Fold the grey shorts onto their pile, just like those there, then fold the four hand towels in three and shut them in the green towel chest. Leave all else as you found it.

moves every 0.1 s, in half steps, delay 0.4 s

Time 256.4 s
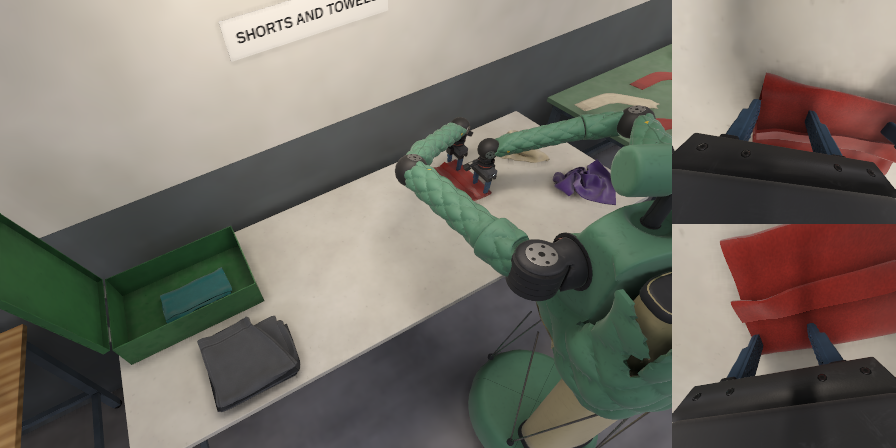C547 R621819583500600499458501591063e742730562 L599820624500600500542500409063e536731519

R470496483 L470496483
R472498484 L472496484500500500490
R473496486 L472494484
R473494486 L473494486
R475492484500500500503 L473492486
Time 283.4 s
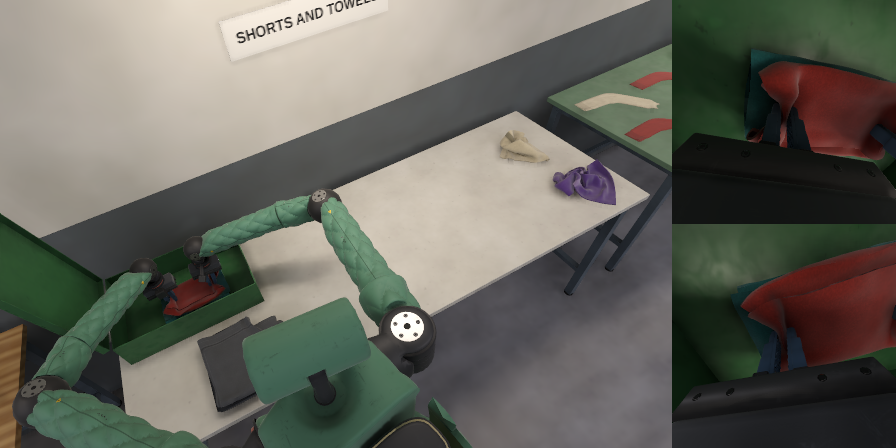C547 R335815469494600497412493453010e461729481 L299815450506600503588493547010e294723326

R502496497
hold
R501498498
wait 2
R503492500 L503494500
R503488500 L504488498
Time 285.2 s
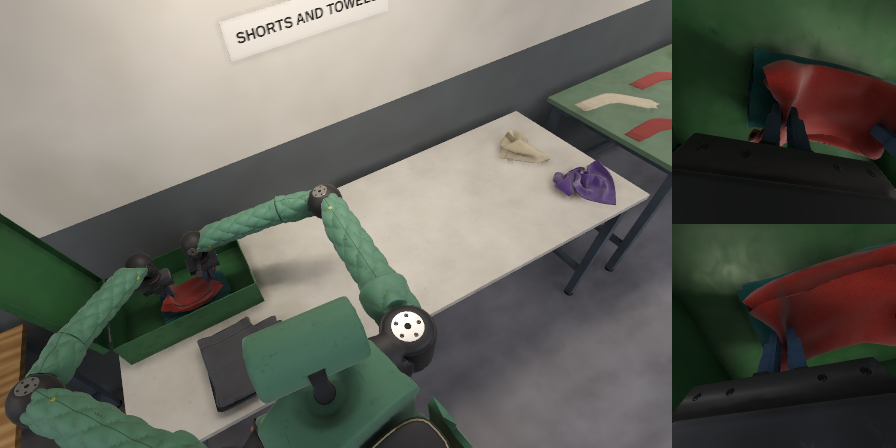C547 R335807469494600497412493453010e462724482 L299807450506600503588493547010e294718325

R515492506 L490492493
R511484505 L494484495499500502500
R506472502 L497472498
R506450499501500498500 L501448498500500503500
R506432499501500496500 L500428497499500504500
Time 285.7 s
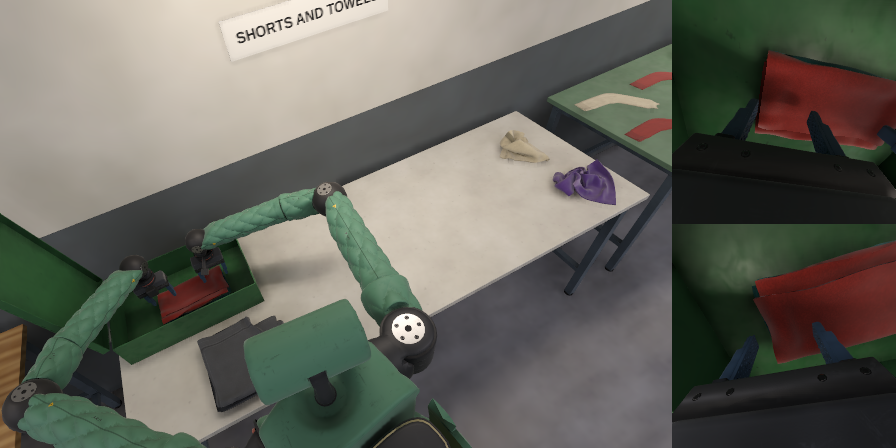C547 R340807471495600498412495453076e467723484 L294807447505600503588494547076e293719323

R506420499501500496500 L500420497498500503500
R504420501502500497500 L500420497498500503500e507472517
R504422501502500497500 L500422497498500503500e508466516
R504424501 L498424499498500503500e509472519
R504442501501500498500 L500442497498500503500
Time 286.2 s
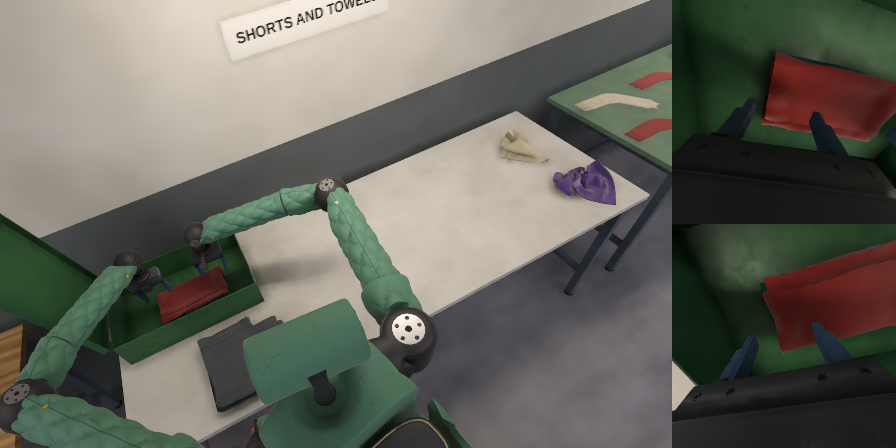C547 R342796472497600498412497453076e468716484 L292795447503600502588497547076e293712320

R504464501501500498500 L501462498
R503484500 L501482498
hold
R503496500
hold
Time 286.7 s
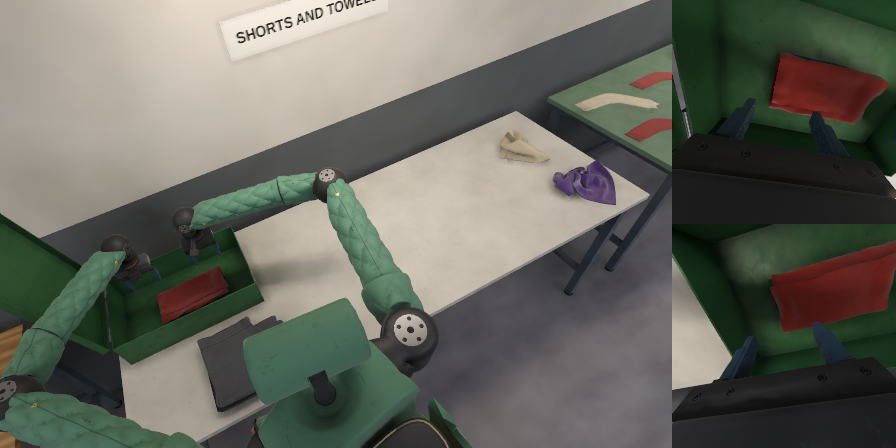C547 R342778472499600500412499453076e469707483 L291777446500600500588500547076e294704320

hold
hold
hold
B499497500
B498493499
B498489499
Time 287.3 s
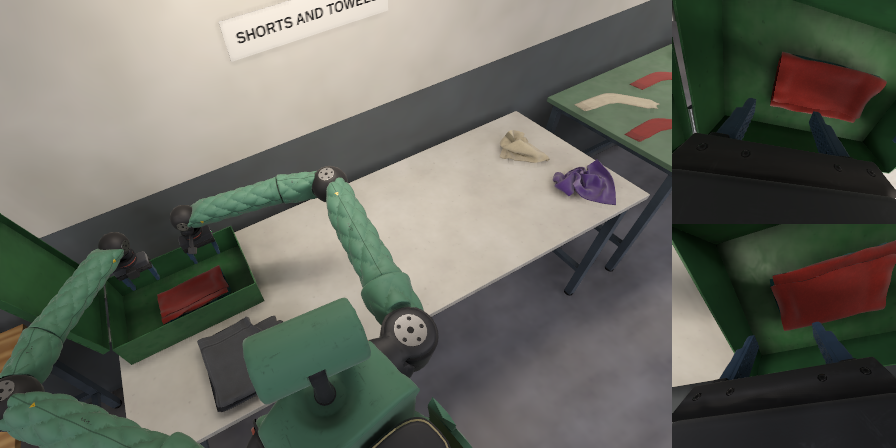C547 R342777472500600500412500453076e469706483 L291776446500600500588500547076e294703319

B497486499
B495482499
B494478498
B494474497
B493471497
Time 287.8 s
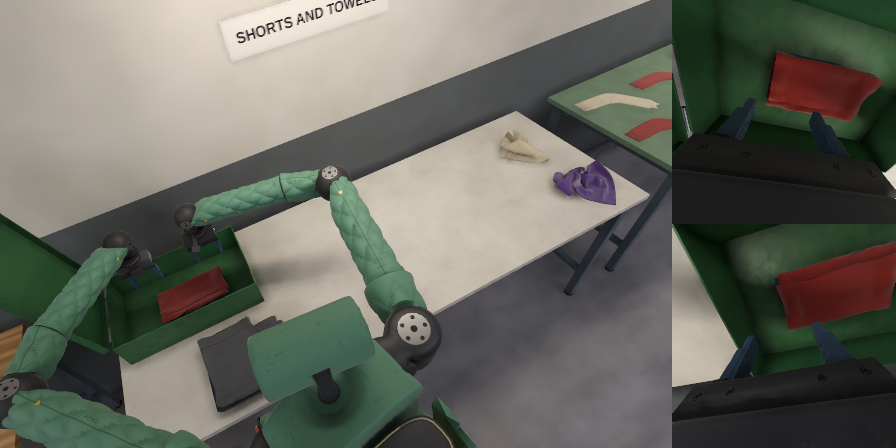C547 R346777474500600500412500453076e472707485 L294776448500600500588500547076e296703321

B492468497
B492464497
B491461497
B490458496
B489455495
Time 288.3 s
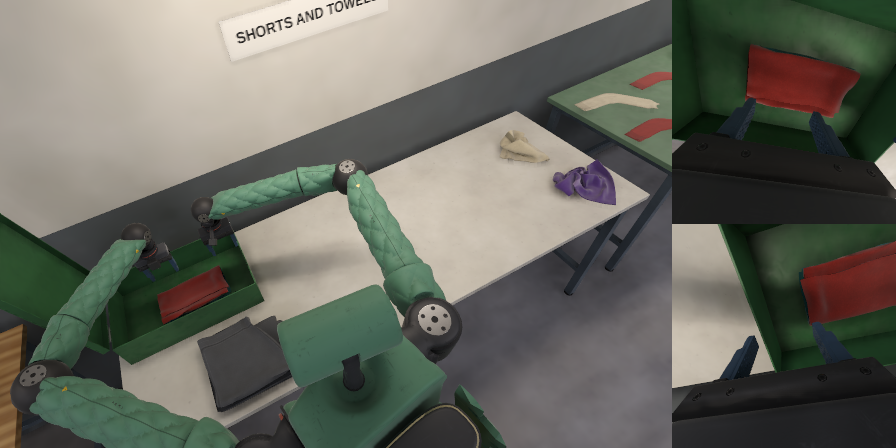C547 R362777482500600500411500454076e489707491 L310776456500600500589500546076e312703330

B488452495
B488450495
B487446495
B486444495
B486441495
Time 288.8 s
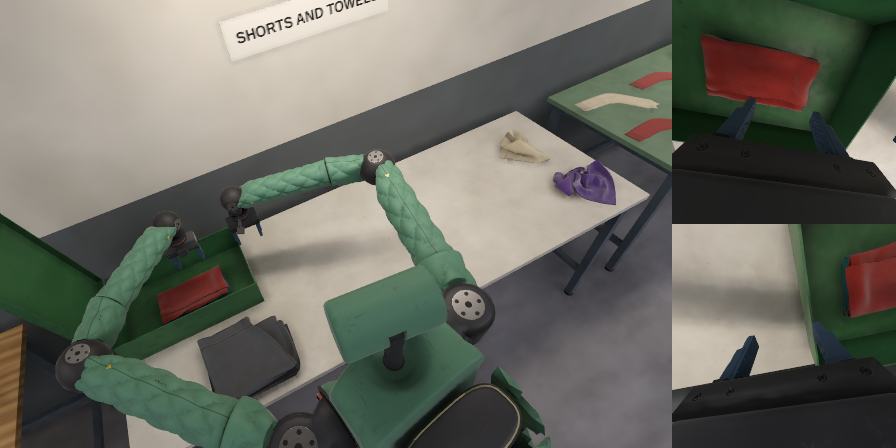C547 R383777493500600500410500455076e508706499 L332776468500600500589500545076e329703340

B485439494
B484437494
B484434494
B484434494
B483432493
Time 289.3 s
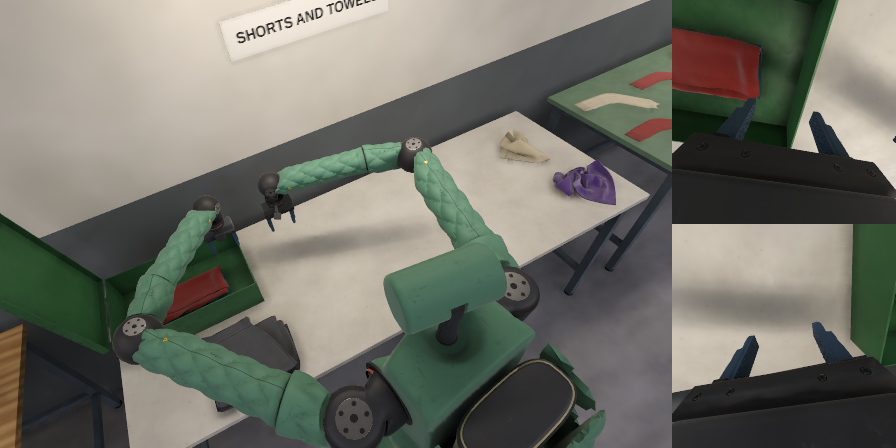C547 R418777509500600500410500457076e545706514 L366776485500600500590500543076e363703359

B483430493
B483430494
B482428493
B483428493
B482427493
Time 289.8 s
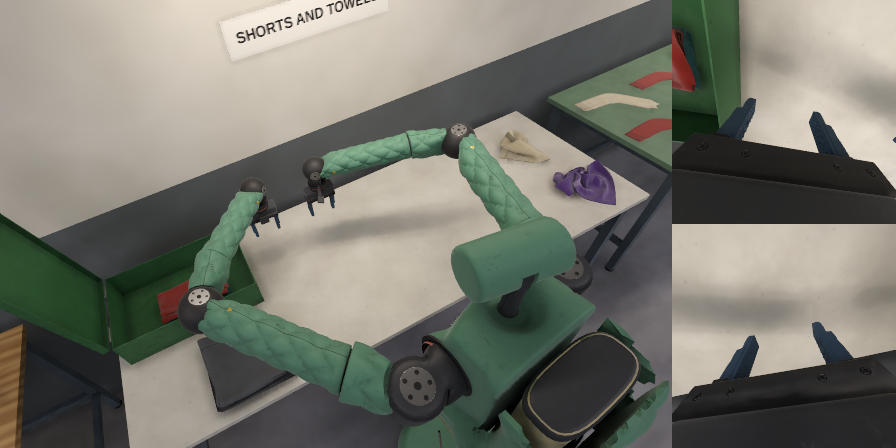C547 R457777526500600500409500459076e584707528 L404776503500600500591500541076e398703377

B482427493
B482426493
B482427493
B482426493
B482426493
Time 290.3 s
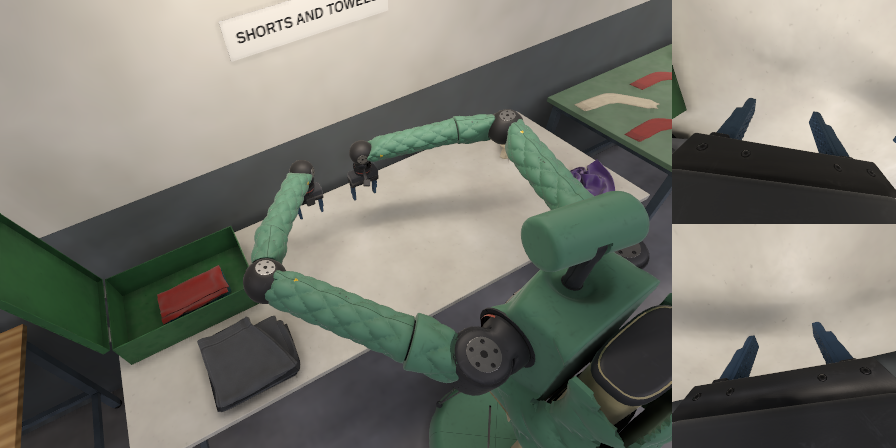C547 R500777543500600500408500462076e627707542 L447777522500600500592500538076e437703396

B482428493
B482427493
B483430494
B483428493
B483430494
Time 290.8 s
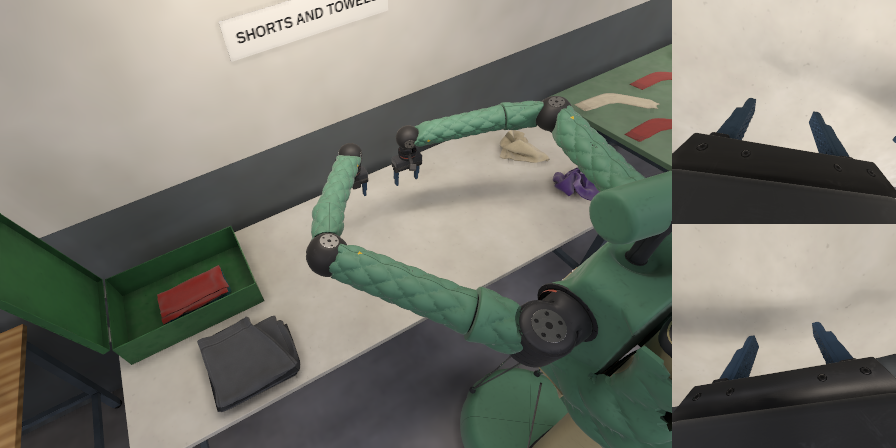C547 R539777558500600500407500464076e661706553 L485776538500600500593500536076e469703410

B483433494
B484434493
B485436494
B484437495
B485440495
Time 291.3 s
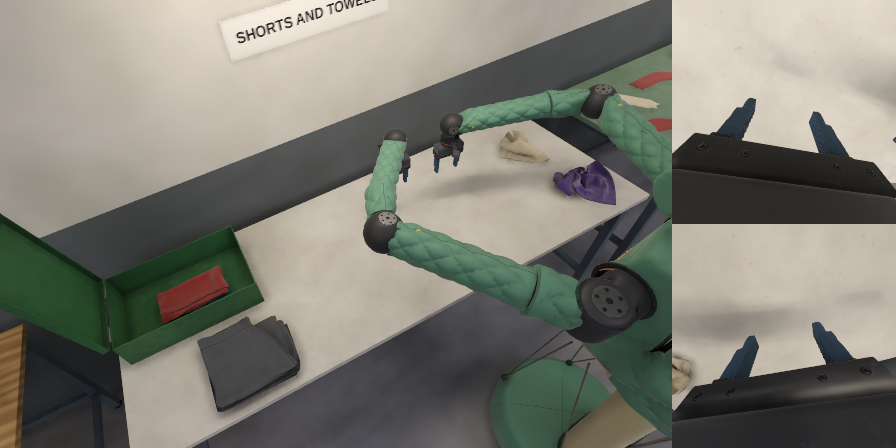C547 R581777573500600500406500466076e704706565 L527776554500600500594500534076e508703427

B486442494
B487445494
B487447495
B487449496
B488452496
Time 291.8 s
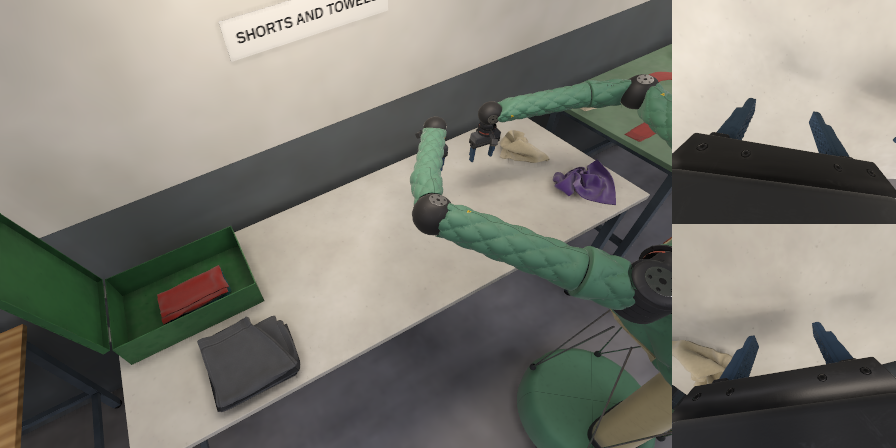C547 R622777586500600500405500469076e749706576 L568776569500600500595500532076e549703444

B490456496
B490459496
B490461496
B492465497
B493468497
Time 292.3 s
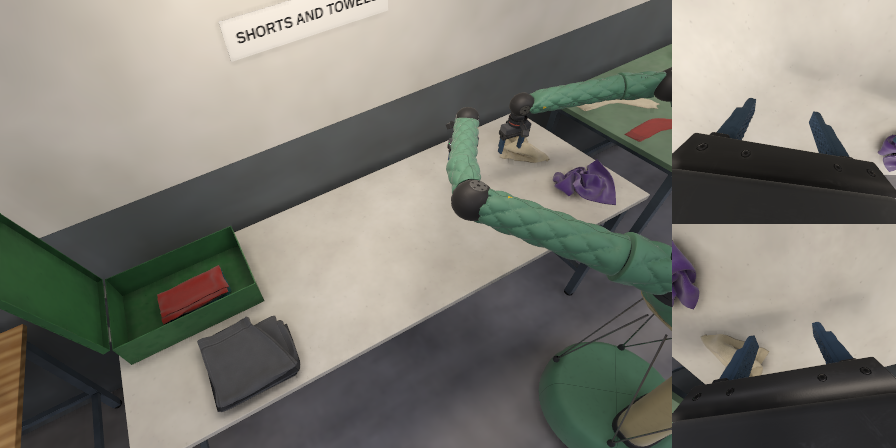C547 R652777595500600500405500470076e778706583 L597776579500600500595500530076e576703454

B493471497
B494474498
B495479498
B495483498
B496486499
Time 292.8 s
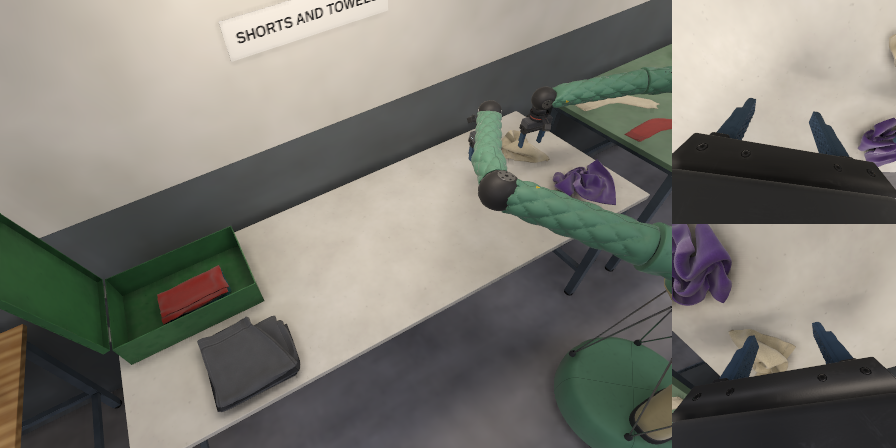C547 R671777601500600500404500471076e795707586 L616776585500600500596500529076e592703460

B498490499
B499494499
hold
hold
hold
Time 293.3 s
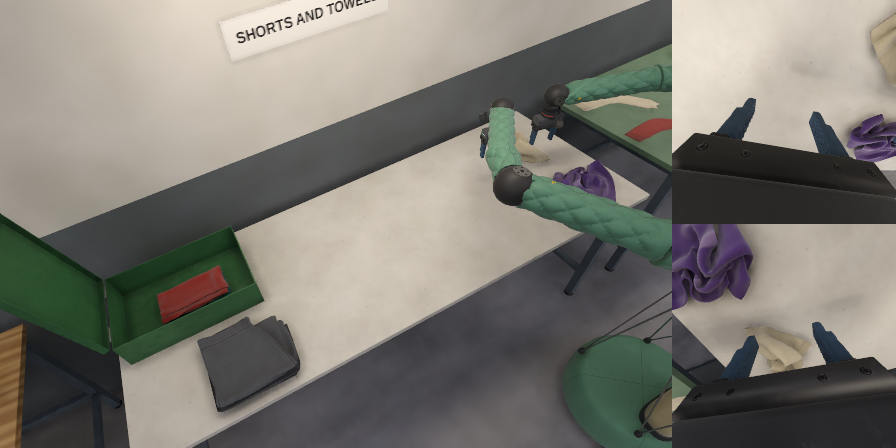C547 R683777604500600500404500472076e809707589 L628776589500600500596500528076e605703464

hold
hold
hold
hold
hold
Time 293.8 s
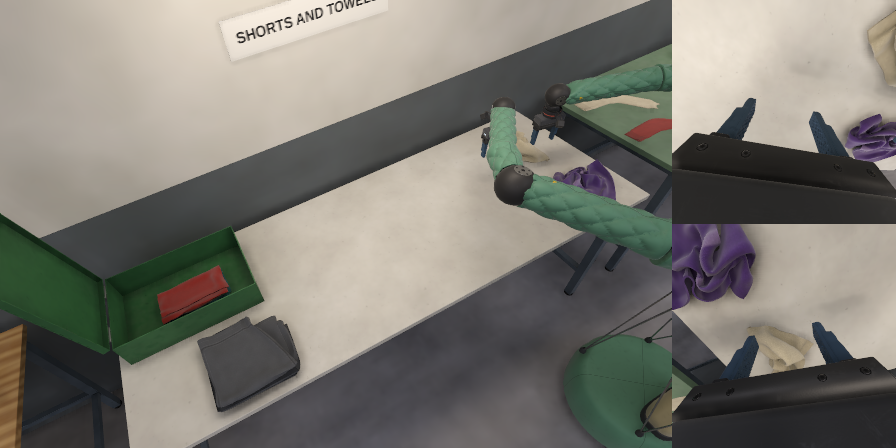C547 R684777604500600500404500472076e810706589 L628776589500600500596500528076e605703464

hold
R513498499500502500500 L515496493500502500500
R524498500500504500496 L534496487500504500496
R543496502500506500500 L561496480500506500500
R558496502500510500496 L583498471500510500495
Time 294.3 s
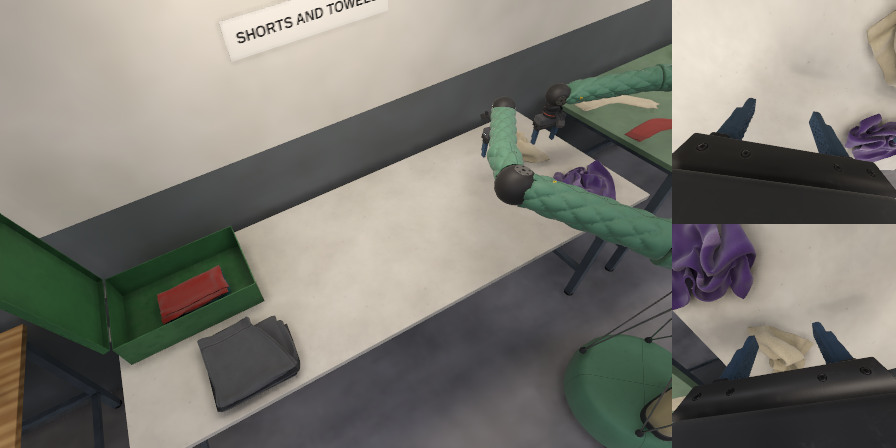C547 R684777605500600500404500472076e810707589 L628776589500600500596500528076e605703465

R565498503500512500500 L592498468500512500500
R565500503500512500500 L595498468500512500497
R562500503500510500500 L594500469500510500500e512502524
R562500503500510500495 L592500468500510500497e514498525
R564500504500512500500 L592500468500512500500
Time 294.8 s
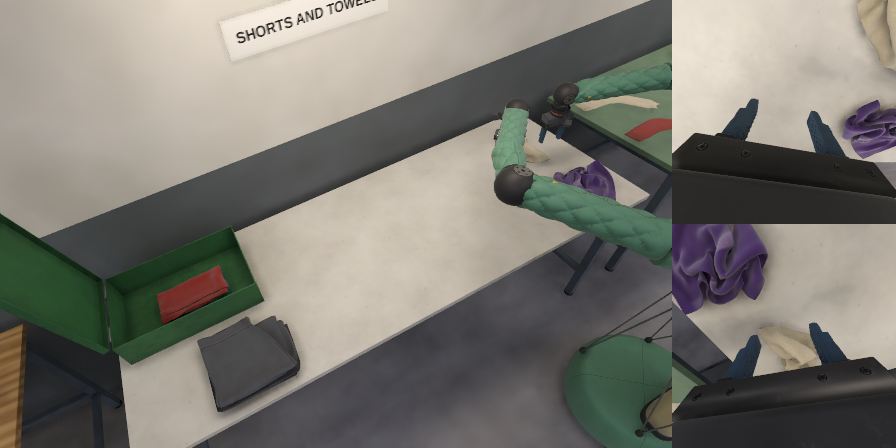C547 R695777605500600501402500479068e821706591 L645777583500600500598500521069e605703464

R565500503498512499496 L592500468498512499497
R565500503498512499500e546504499 L595500468498512499500
R565500503500512500500 L594500467500512500497
R562500503500510500500 L591498467500510500500
R562498503500510500495 L592500468498512499497e525500540
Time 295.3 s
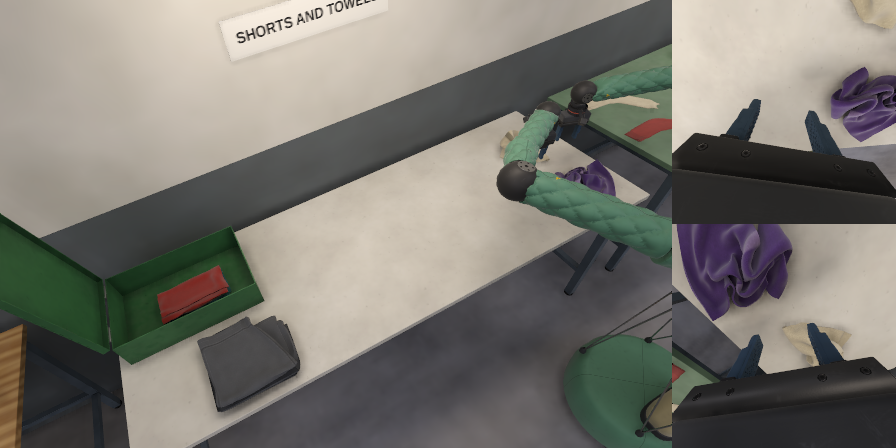C547 R712777606500600501401500489059e837706591 L670777575500600500599500511060e607701467

R564498504500512500500 L594500467498512499500
R562498503500512500497 L591500467500510500497
R562500500498512499500 L591500467500512500500
R563500501498512499496 L594500467500512500497
R560500502500510500500e544506490 L592500465501512498500
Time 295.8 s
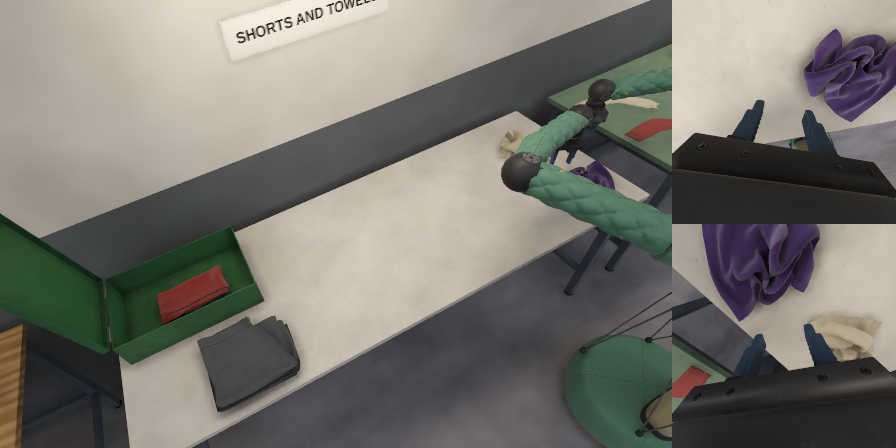C547 R727778608500600501400500499054e851706590 L692778568500600500600500501054e611699473

R560498502500510500500e543504489 L589500466500512497497
R560498499500512500500e543506489 L589500466498510499500e542500551
R556500501500512500497 L585500468500510500500
R543498502500508500500 L566498477500508500500
R527498500 L539498484500506500500
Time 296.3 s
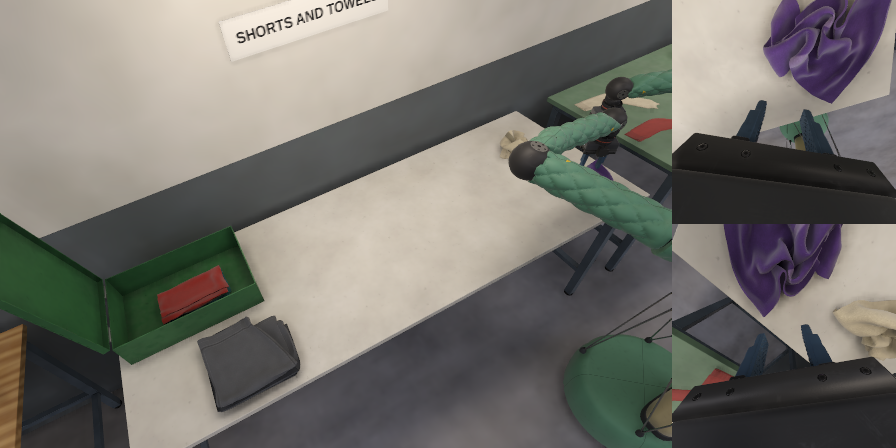C547 R744779609499600500400499510047e867707587 L718779559500600500599500490045e618698483

R510498497500502497500 L517498490
hold
hold
R500496497
hold
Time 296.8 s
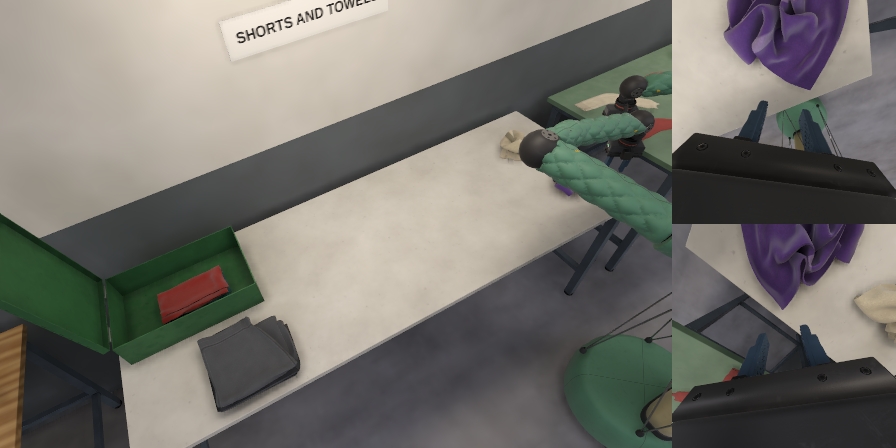C547 R756779610499600500401499517044e879708583 L735779554499600500598501482045e628696493

hold
hold
L497498498
hold
hold
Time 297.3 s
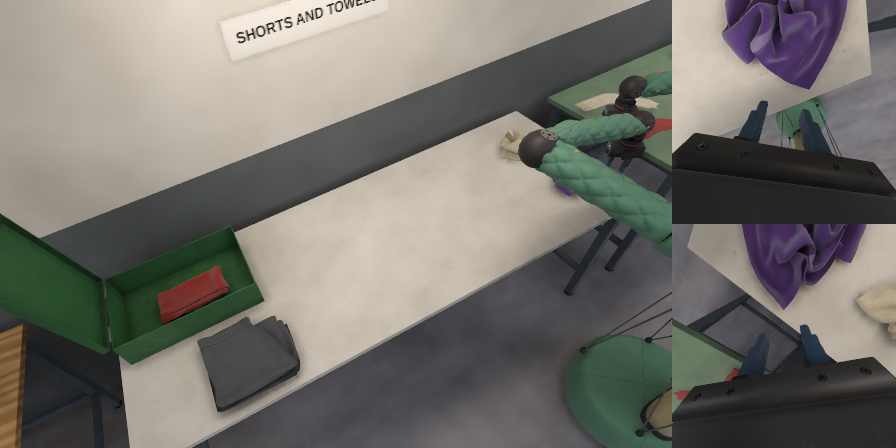C547 R756779610500600500402500517044e879707583 L735779554499600500598501482045e628696494

hold
hold
R501504496502496501500 L505508496501502498500
R502514494502490501503 L511520498501504498500
R503530492500482500500 L521540498500508500500
R504544491500474500503 L530556500500512500500
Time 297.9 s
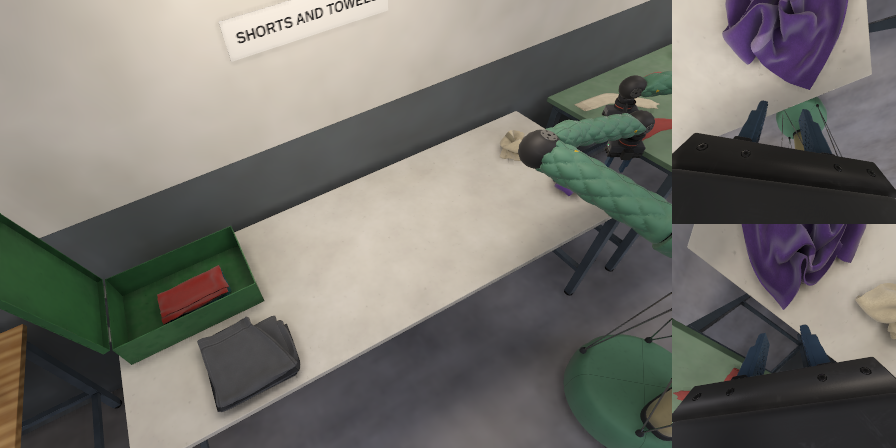C547 R756779610500600500402500517044e878707583 L735779554499600500598500483045e628696494

R504550488500470500500 L534564500500514500500e532540538
R504550488500470500500e488522506 L534564500500512500500
R504550488500468500500 L536566499500514500500
R504548488500468500505 L533562499501512498500
R504550488500470500500 L526546499501510498500
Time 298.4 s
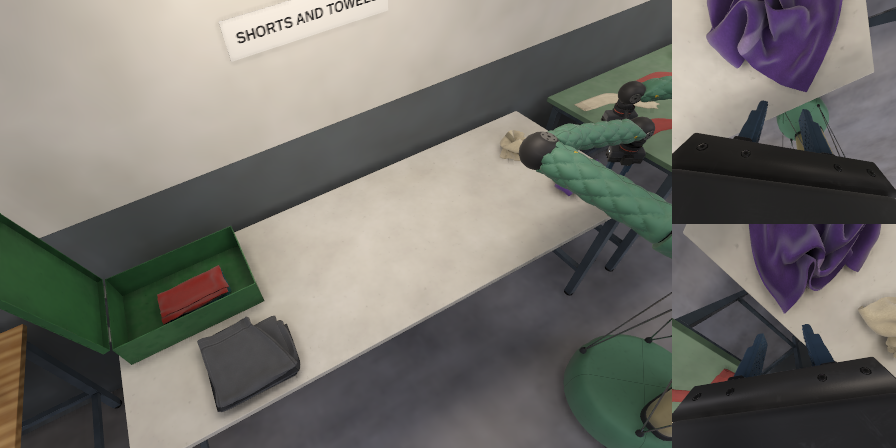C547 R757786609500600500400500504050e879711583 L739788554500600500597500477045e631702498

R504548488500472500500 L516530499
R504534491500478500500 L507530497500502500500
R502524494500486500500 L501538496
R500526497502494501500 L500542497
R498534496 L498542499
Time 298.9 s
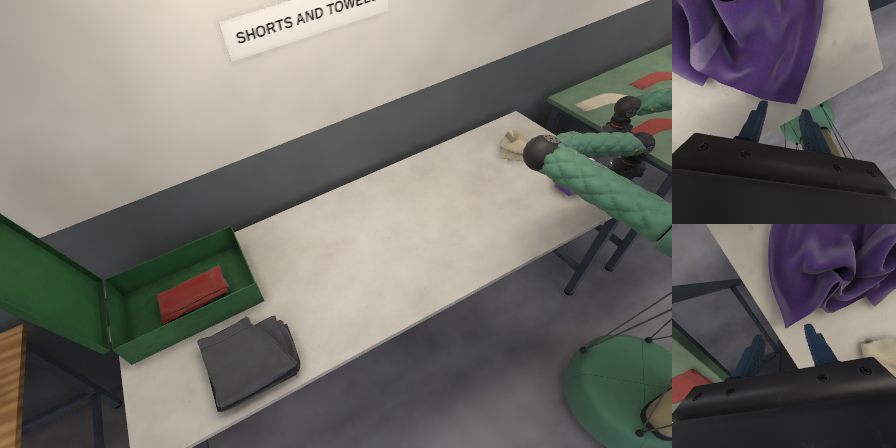C547 R758802606500600500404500473055e879718584 L748805555500600500594500465045e639712507

R500540497e480518508 L498544499
R500542497 L500540497
R500542497 L500528497
R500540497 L501516496
R500524497 L500508497
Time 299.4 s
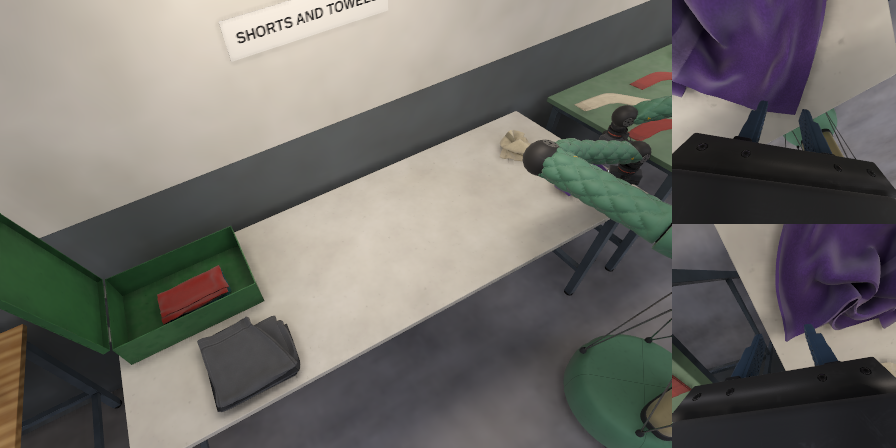C547 R759810605500600500407500464055e879721584 L749816555500600499594500465045e640718508

R500512497 L500508497502500501497
R500508497
R500508497501500498491 L500504497500500500490
R497504498 L498504499500500500490
R495500496500500500482 L496504499500500500490
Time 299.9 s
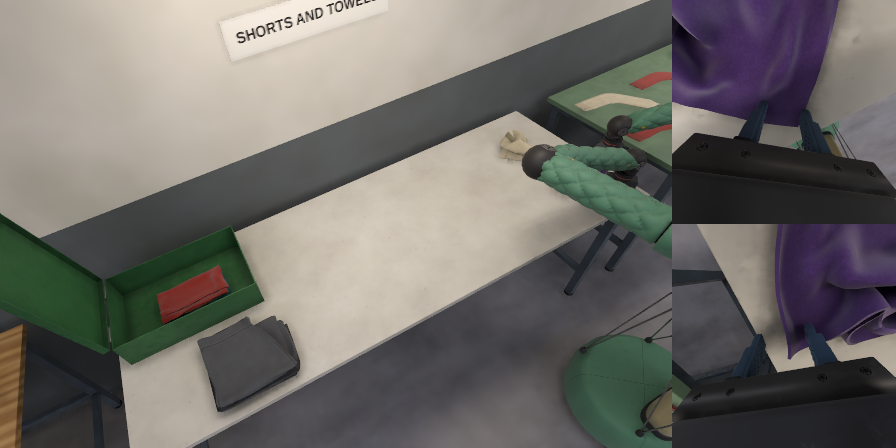C547 R759821606500600500407499464055e877725585 L749823555500600499594500465045e641723509

R494500495 L493504500500500500495
R492498494500500500490 L493504500500500500495
R489498495 L490504500
R491500496500500500491 L490504500500500500490
R491498496 L490504500
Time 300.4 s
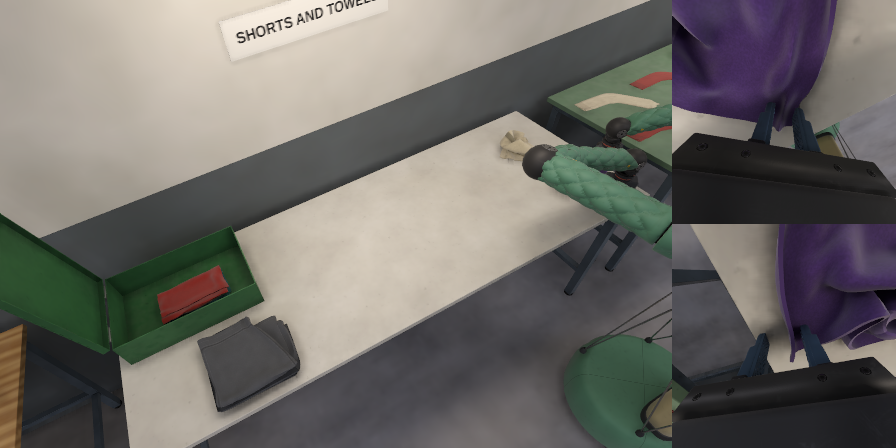C547 R758823605500600500407500464038e876726585 L749823555500600500594500465026e641723509

R492498494501500498491 L490504500500500500493
R490500493 L489504502
R490498493500500500495 L489504502
R489498495500500500495 L490504500
R489500495 L490504500
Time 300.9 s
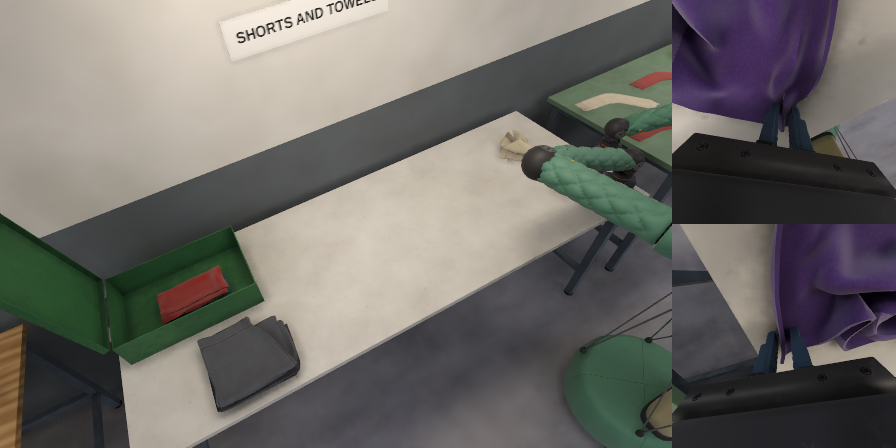C547 R756823604499600500407499464010e874726586 L747823555500600500594500465007e639723508

R492498494 L490504500
R496498495
R498500496500500500490 L494504498
hold
hold
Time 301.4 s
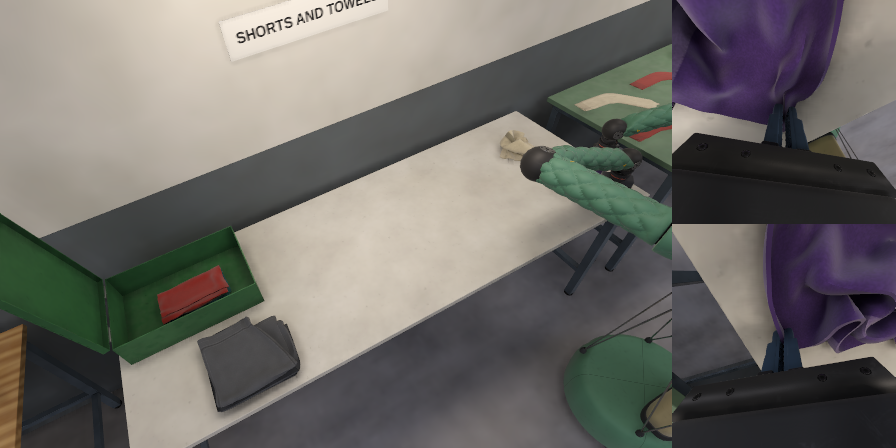C547 R753823603500600500407500464003e871727586 L745823556500600500594500465007e638723507

hold
R498492499500504500500 L497498498
R498484499500512500500 L495490496500498500500
R500470500500522500500 L494476495500494500500
R502458501500532500500e496486502 L494462495500490500500e495478496
R502452501500536500500 L496456495502490501500
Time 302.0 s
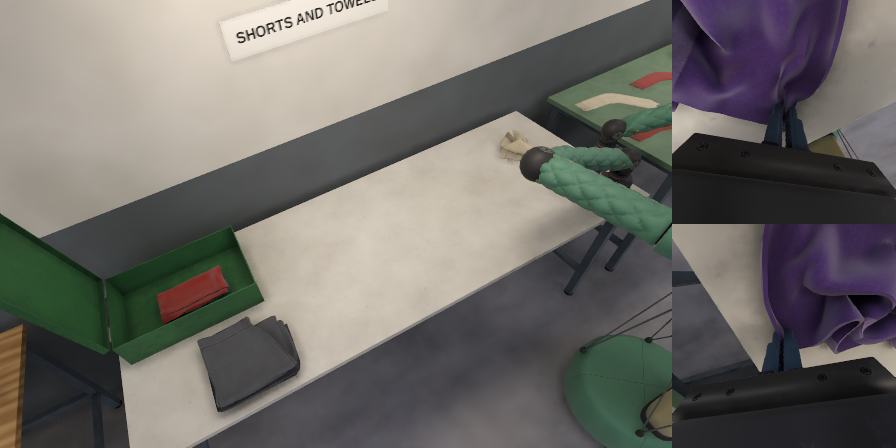C547 R753823603500600500406500465003e871727586 L745823556500600500594500465006e638723507

R500450503500538500500 L496454495502492501500
R500452503500538500500 L494454495500490500500
R499452502500536500500 L492456497498490499500
R499452502498534499500 L491458496500492500500
R499448502498534499500 L491452496500494500500
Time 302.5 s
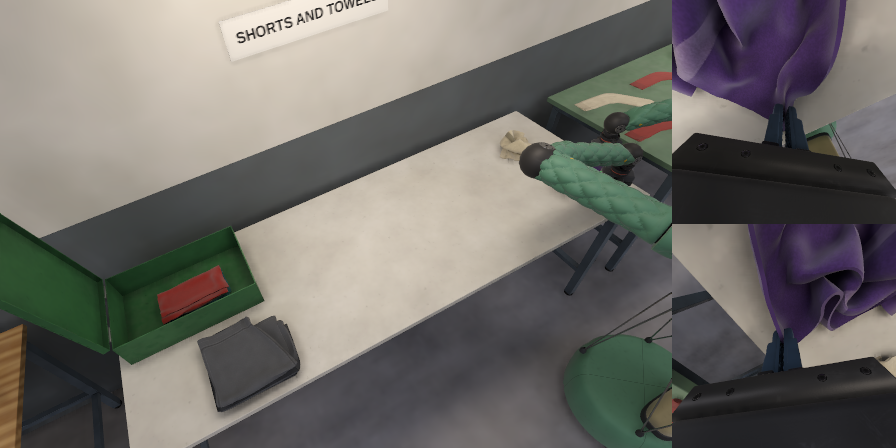C547 R753814604499600500401499489003e873723586 L743816556500600500596500471006e637718506

R500440500500524500500e492476501 L488444496500500500500
R503430500501516498500 L484436495500508500500
R503422500501512498500 L481430496500510500500
R504424498500512500500 L481432496500510500500e490466483
R504428498500512500500 L481432496500512500500
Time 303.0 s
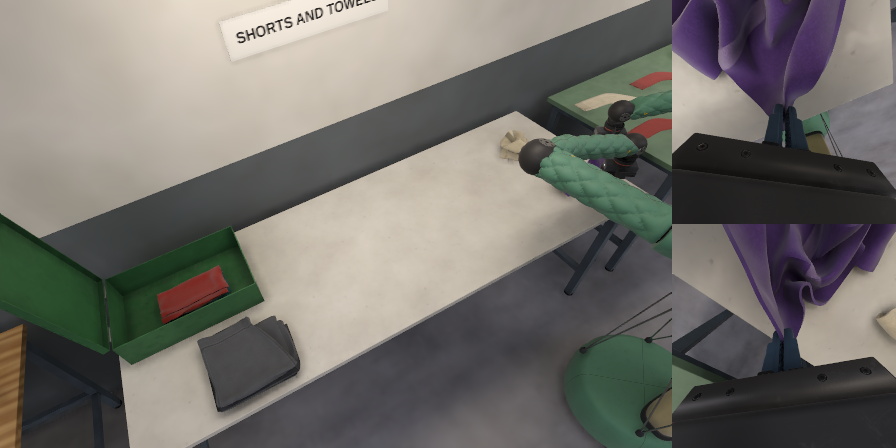C547 R753800606500600499403500522003e875717585 L741802556500600500597500477006e633710502

R503426500500510500500 L481432496500512500500
R501426498500510500500e493474500 L480432498499510502500
R501426498500512500500e494468498 L480432498499510502500
R500424497500512500500 L478430496500512500500
R498428496500512500500 L475436494498512499500
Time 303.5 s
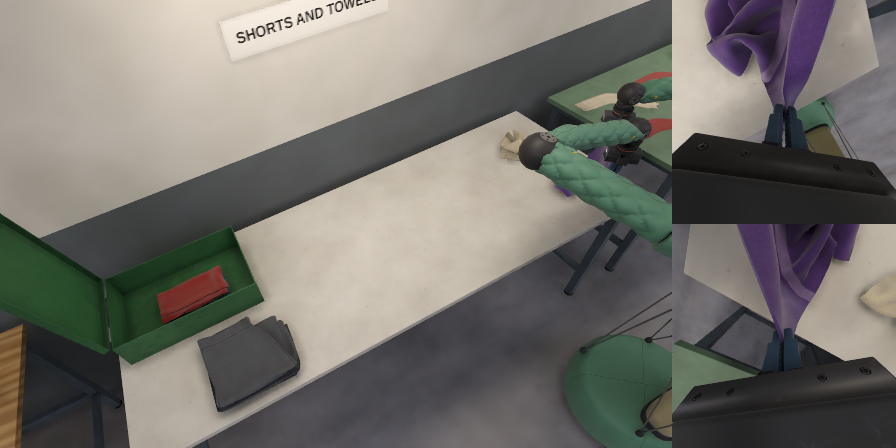C547 R754780606500600500405500533003e878709583 L736784555500600500594500467006e629699495

R488432489501514498500 L463436493500512500500
R481438486501514498500 L454442491500514500500
R474440481501514498500 L450444491499514502500
R476438482500514500500e468476506 L450444491497512500500
R476440482500514500500e466472505 L450444491499514502500
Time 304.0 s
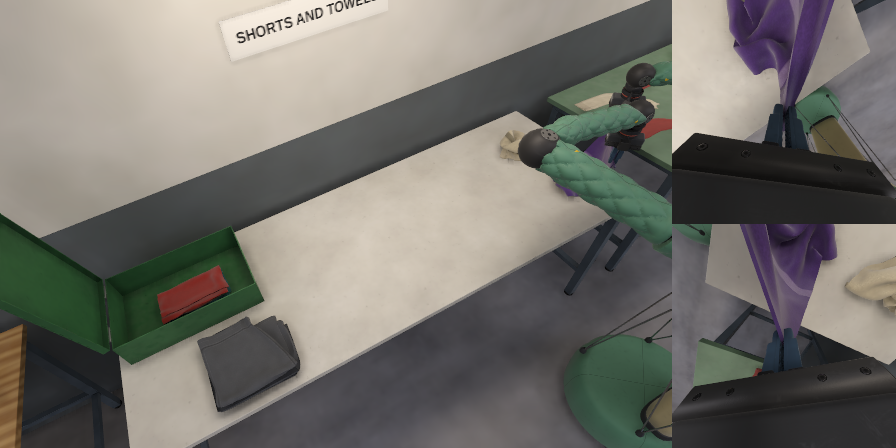C547 R754763605499600500409499542003e879702582 L730768555500600500591500458006e626693490

R476442482500514500500e466474505 L450444491499514502500
R476442482501514498500e464476506 L453444490499514502500
R476440482501514498500e465474504 L451444492500514500500
R476440482500514500500 L450446491500512500500
R476442482500514500500 L448446490499512502500e484490468
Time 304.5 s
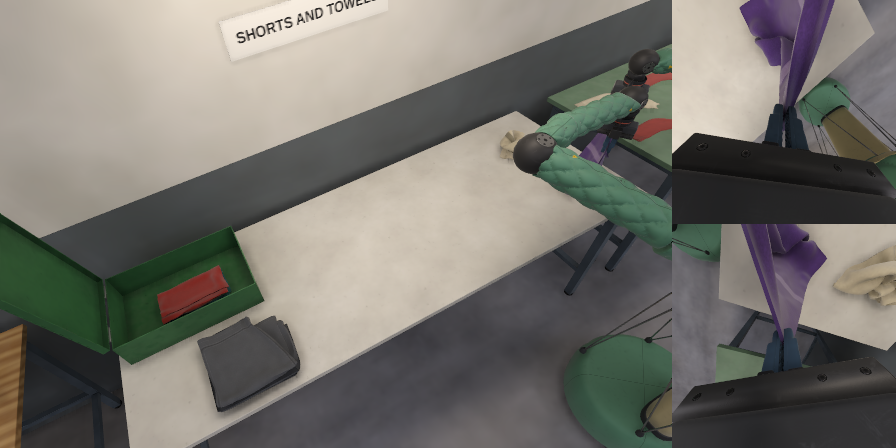C547 R747747601500600500415500553003e873694583 L718753554500600500585500447006e618687479

R476440482501514498500 L449444492497514500500e487488471
R475442484501514498500 L449446492497514500500
R465456487500512500500 L440458494499510502500
R451468489502510501500 L432470495499510502500
R444474492503510500500 L425478498499510502500
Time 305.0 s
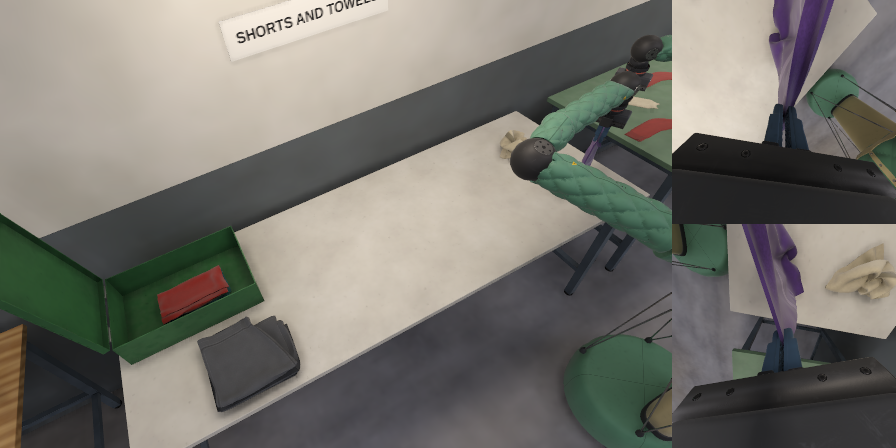C547 R740731595500600500423500564003e865684582 L704736553501600501577500436006e612682466

R444478489501510498500e434482506 L425482498498508503500
R444478489501510498500e432482505 L425480498498508503500
R445476490501510498500e432486505 L426478496499508502500
R445474490502510501500e433488503 L427478499499508502500
R448476490502510501500 L428478500499510502500
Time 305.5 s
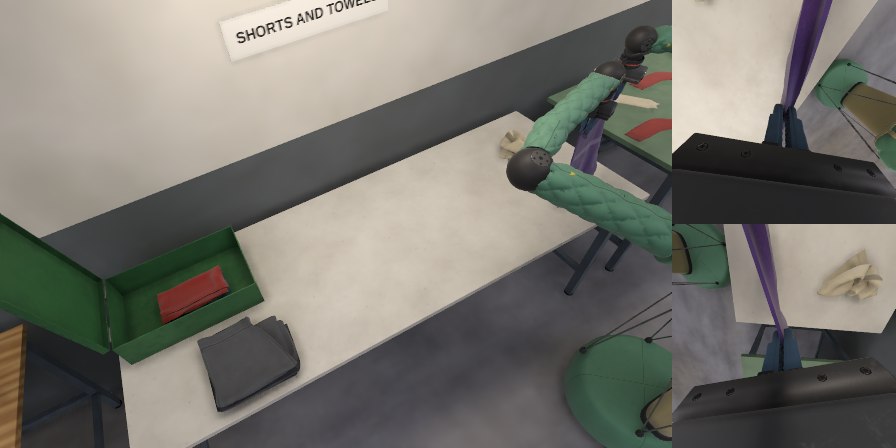C547 R727722592500600499430500571003e853679583 L687728553501600500570500429006e606683456

R447476491500510500500 L428478500498510503500
R446476493501510498500 L427478499499508504500
R445478490501510498500 L427480499500508503500e491506481
R447478488502510501500 L427480499499508502500
R447476491502510501500 L427478499499508502500
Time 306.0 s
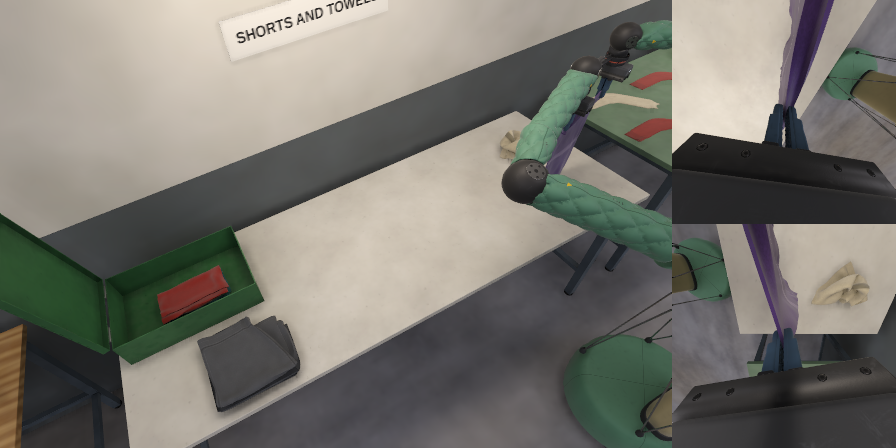C547 R713717589500600500435500576003e841674583 L670723553501600500564499423006e602685448

R449478495500510500500 L429478503498510503500
R448482500501508498500e428494490 L428484507498508503500
R446488506503508500500e427496489 L429490513499506502500
R444492509503508500500e423502491 L427494516500506503500
R445496512500508500500e424508492 L430496518499506504500
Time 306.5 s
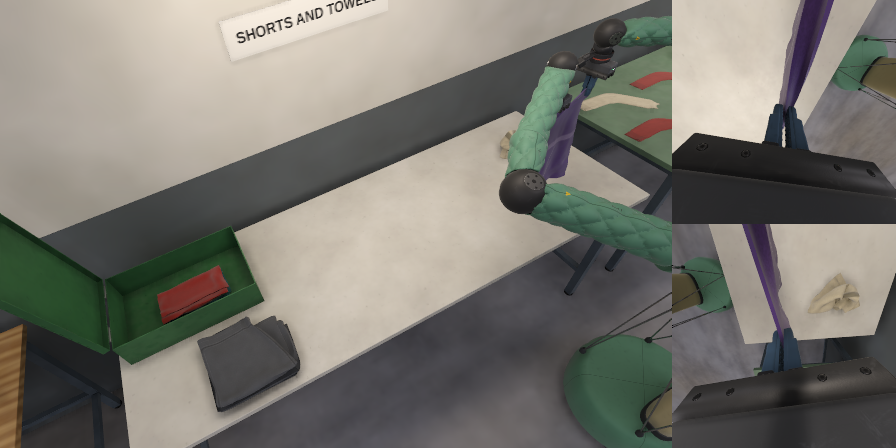C547 R696711586500600499443500582003e822669581 L649717553501600500557500418006e599686440

R446496513500508500500 L429498520499506504500
R445496514502508501500 L429498520498506503500
R443496513503508500500 L429498520499506502500
R447496511501506498500 L431498519500506503500
R463496510501504498500 L448498514499504504500e506504522
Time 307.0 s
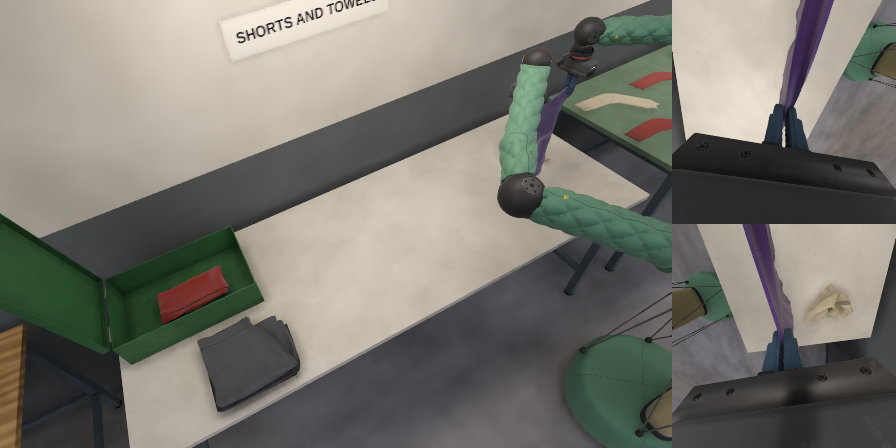C547 R679709587500600499449501586003e806667577 L630715558501600500551500414006e598688439

R480496508502504501500 L467496508499504504500e508500520
R496496505 L486496502e505502516
hold
hold
hold
